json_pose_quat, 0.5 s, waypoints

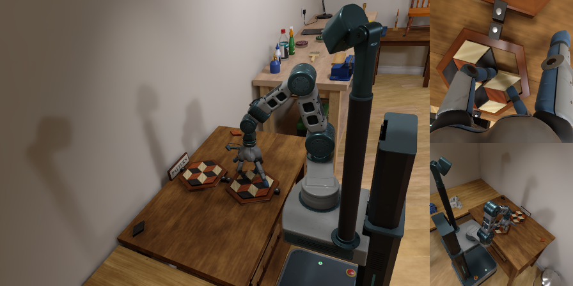R 393 -88 45, 5 9 -99, -49 -86 -10, 39, tips 0 -28 158, 118 0 143, 0 30 158, -118 0 143. Base. Camera -120 911 968, 47 -70 -54, -87 -47 -16
{"arm": {"position": [0.393, -0.088, 0.045], "rotation": [0.048, -0.965, 0.257, -0.015], "gripper": 0.039, "thumb": [0.000, -0.028, 0.158], "index": [0.118, 0.000, 0.143], "middle": [0.000, 0.030, 0.158], "ring": [-0.118, 0.000, 0.143]}, "base": [0.000, 0.000, 0.000]}

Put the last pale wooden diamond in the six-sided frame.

{"arm": {"position": [0.390, -0.087, 0.038], "rotation": [0.094, -0.962, 0.256, -0.024], "gripper": 0.024, "thumb": [0.000, -0.025, 0.157], "middle": [0.000, 0.023, 0.156], "ring": [-0.118, 0.000, 0.144]}}
